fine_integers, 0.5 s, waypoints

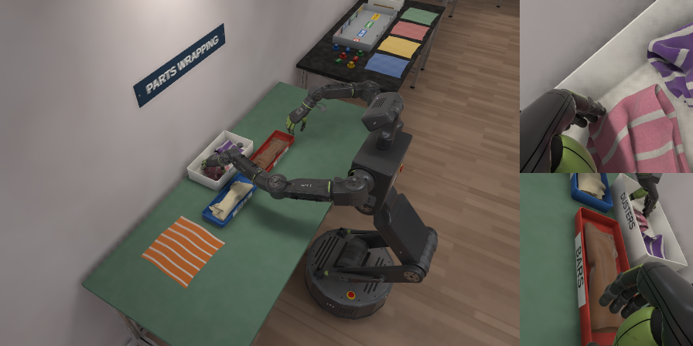R 494 -169 112, 1 0 -100, 51 86 1, 42, tips 15 18 124, 21 75 125, 4 75 125, -13 76 122, -28 78 109. L 753 226 22, 11 0 -99, -99 0 -11, 96, tips 16 20 119, 21 -104 125, 4 -103 126, -12 -104 122, -28 -102 103. Base. Camera -154 1221 1407, 37 -58 -73, -85 -53 -1
49431,-16947,11233,8213,30255,63,4169,1500,1825,12441,2117,7495,12527,389,7493,12529,-1259,7563,12156,-2794,7751,10908,75306,22643,2223,-21613,21620,-1176,9600,1612,1992,11936,2066,-10391,12481,367,-10314,12560,-1238,-10351,12151,-2774,-10218,10347,0,0,0

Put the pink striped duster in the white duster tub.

49450,-16971,11219,8212,30253,63,4200,1494,1836,12442,2093,7584,12537,388,7562,12589,-1289,7616,12147,-2788,7767,10907,75673,22635,2172,-21609,21603,-1207,9122,1768,234,12489,2069,-10326,12521,371,-10340,12558,-1230,-10314,12144,-2762,-10240,10366,1,-7,-2
